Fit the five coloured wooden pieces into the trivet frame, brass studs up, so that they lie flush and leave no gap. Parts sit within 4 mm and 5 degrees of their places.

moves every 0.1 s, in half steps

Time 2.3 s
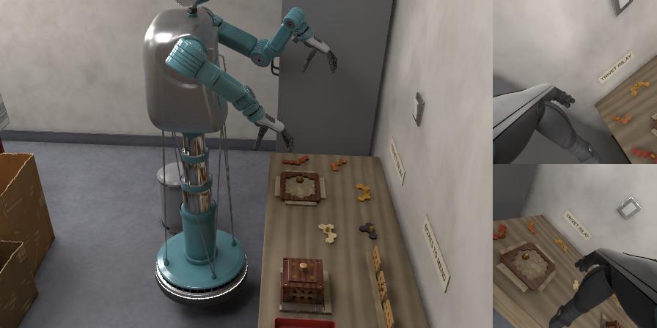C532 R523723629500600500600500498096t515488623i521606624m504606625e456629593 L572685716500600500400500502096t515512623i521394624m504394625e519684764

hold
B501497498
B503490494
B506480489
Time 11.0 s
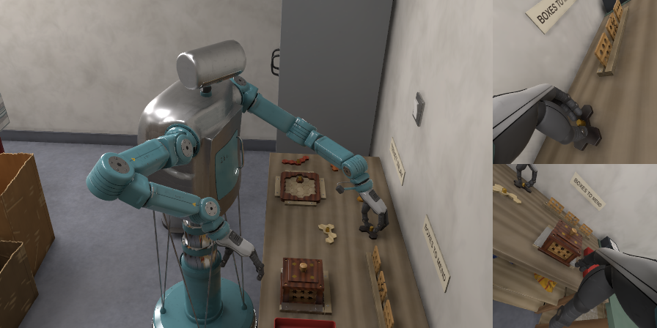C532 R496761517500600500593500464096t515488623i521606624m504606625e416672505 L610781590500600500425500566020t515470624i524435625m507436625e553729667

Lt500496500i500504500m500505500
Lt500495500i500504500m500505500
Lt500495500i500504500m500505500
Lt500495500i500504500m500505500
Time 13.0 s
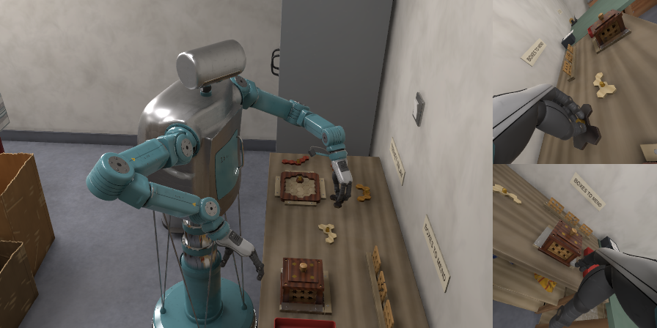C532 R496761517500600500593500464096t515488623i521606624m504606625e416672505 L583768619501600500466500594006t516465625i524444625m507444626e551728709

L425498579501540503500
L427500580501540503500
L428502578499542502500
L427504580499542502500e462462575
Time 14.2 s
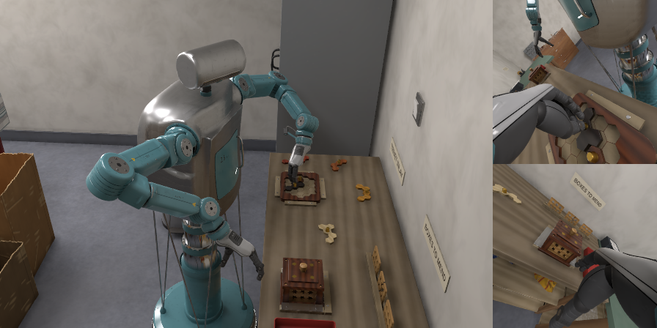C532 R496761517500600500593500464096t515488623i521606624m504606625e416673505 L548775658500600499533501595000t516460624i524445625m507447624e531712743

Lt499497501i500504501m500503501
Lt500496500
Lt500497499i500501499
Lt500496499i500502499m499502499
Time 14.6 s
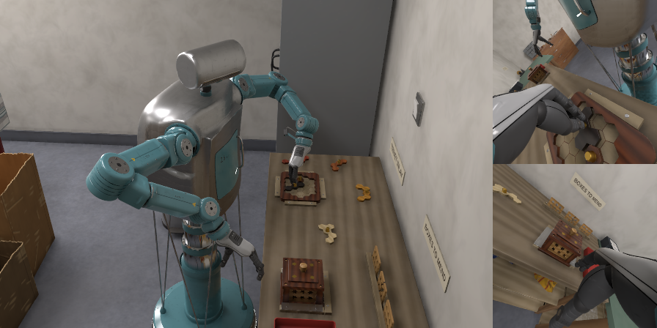C532 R496761517500600500593500464096t515488623i521606624m504606625e416672505 L548776658500600500532500595000t515459625i524448626m507449626e531713743

Li500501499
Lt500496499
Lm500502499
hold
L501494498t500499499i500499500m500500499
L502482496t500507500i501491501m500492500
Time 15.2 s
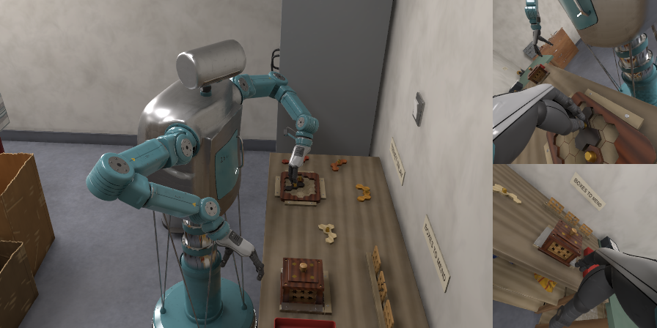C532 R496761517500600500593500464096t515488623i521606624m504606625e416673505 L548776658500600500532500595000t515458624i524448625m506449625e531713743

L504484495t500515500i501486500m500484500
L506498496t500517500i500485500m500485500
L504506495m500489500
L502506496i499495500
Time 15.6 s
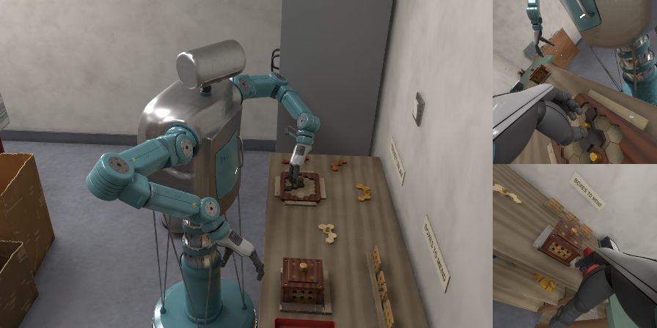C532 R496761517500600500593500464096t515488623i521606624m504606625e416673505 L549775657500600500532500595027t515474624i524432626m506432625e532713743

Lm500498500
hold
hold
hold
L499514502t500497500i500504500m500503500
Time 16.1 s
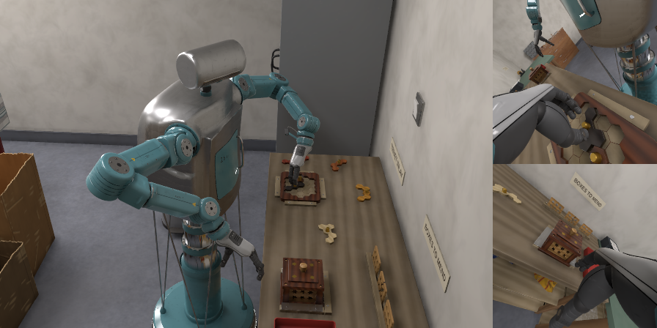C532 R496761517500600500593500464096t515488623i521606624m504606625e416672505 L549775656500600500532500595030t515476624i524431626m506431625e532713742

L499526502t500495500i500506500m500505500
L500526500i500506500
L500518500t500496500i500506500m500505500
L500510500501500498500t500496500i500506500m500505500
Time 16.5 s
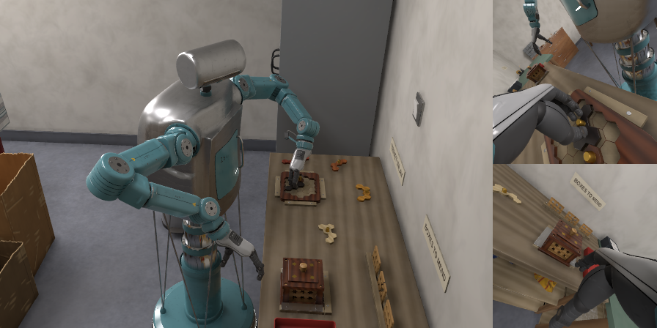C532 R496761517500600500593500464096t515488623i521606624m504606625e416673505 L549780657499600500532501595020t515471624i524437626m506436625e532715742

Li500506500m500505500
Lt500496500i500507499m500505500
L501502503t500496500i500507499m500505500
Lt500501500i500506500m500505500
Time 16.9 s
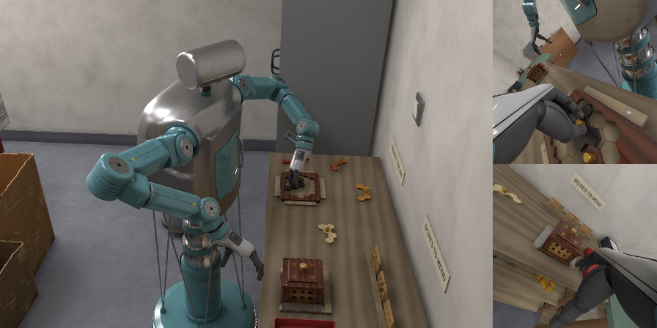C532 R496761517500600500593500464096t515488623i521606624m504606625e416673505 L549780657500600500532500595009t515467624i524445625m506442625e532715742

Li500499500m500505500
Lm500505500
Lt500496499i499502499m500501499
hold
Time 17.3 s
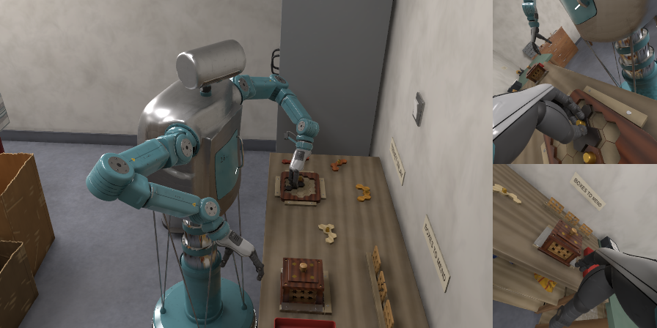C532 R496761517500600500593500464096t515488623i521606624m504606625e416673505 L549780656500600500533500595008t515469624i524445625m506446626e532715742

hold
L500490500t500497500
L499482502
L498482504
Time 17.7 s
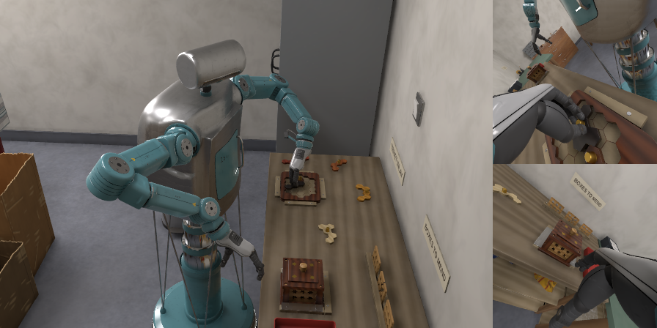C532 R496761517500600500593500464096t515488623i521606624m504606625e416673505 L549778657500600500532500595007t515468625i524447625m506445625e532714742

L497488507
L498494506499502502500
L498498504
hold
